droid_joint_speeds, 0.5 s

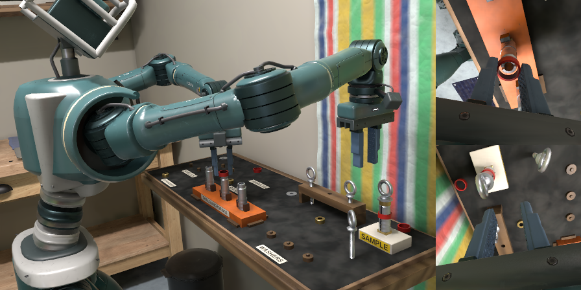R joints 113 57 -106 77 -79 97 -70, 509 -400 202, -1 0 -100, -100 1 1, 30. L joints 103 10 -100 102 -79 79 -31, 373 -33 117, 0 0 -100, 86 -51 0, 26. Torso joints 383. Base. Camera -151 -1025 484, 44 86 -25, 88 -48 -8

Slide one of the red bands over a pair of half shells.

[0.00, 0.00, 0.00, 0.00, 0.00, 0.00, 0.00, 0.73, -0.07, -0.01, -0.06, 0.00, -0.08, -0.06, 0.01, 0.79, 0.000, 0.000, 0.000, 0.000]
